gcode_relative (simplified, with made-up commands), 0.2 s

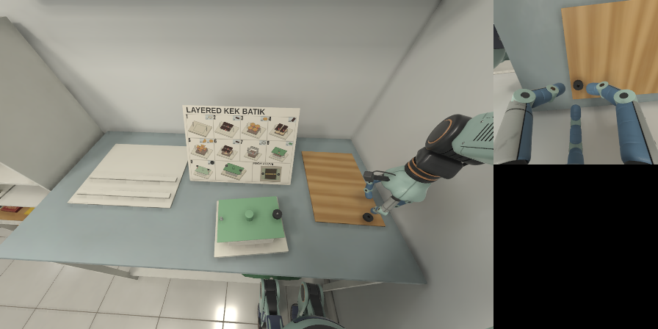R 317 -156 949, 0 2 -100, 82 -57 -1, 38, tips 0 -27 146, 23 14 146, -24 14 146. Base. Camera 59 216 1400, 64 5 -76, 8 -100 0

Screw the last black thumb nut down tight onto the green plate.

G91 G1 X2.1 Y-21.2 Z-37.8 A-0.4 B-0.1 C6.6 S38.9
